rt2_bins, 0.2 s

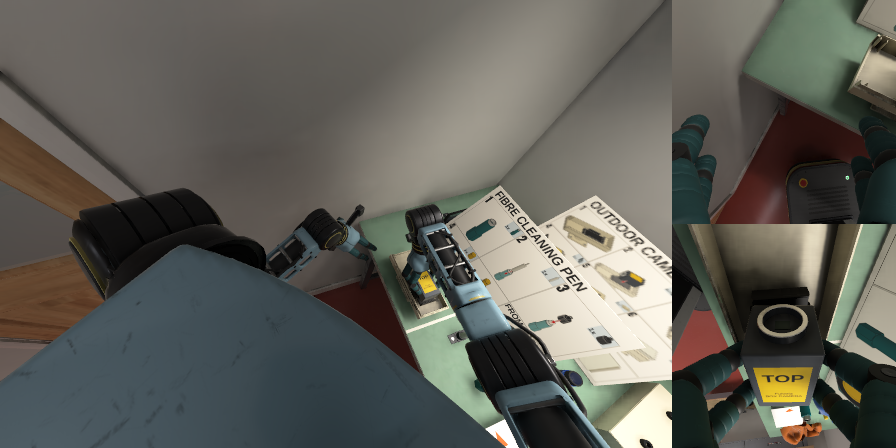R 418 -35 105, -17 -44 -88, 82 -55 11, 41, tips 19 -29 131, 19 28 130, -19 28 131, -19 -29 131. L 382 202 149, 50 -6 -87, -12 -99 0, 112, tips 19 66 131, 19 -66 131, -19 -66 131, -19 66 131. Base. Head 39 59. Camera 107 44 750, 40 33 -85, 63 -78 0

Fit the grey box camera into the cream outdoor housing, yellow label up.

0 127 128 126 128 128 128 195 128 128 128 128 128 128 128 128 128 128 128 128 128 128 128 128 128 128 0 128 128 128 128 128 128 128 128 128 128 128 128 128 128 128 128 128
